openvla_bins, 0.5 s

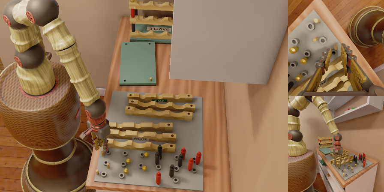R -188 230 1667, 1 66 75, -75 -49 44, 28. Base. Camera 1484, -1 -65 -76

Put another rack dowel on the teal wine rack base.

127 143 142 128 128 128 54 128 128 128
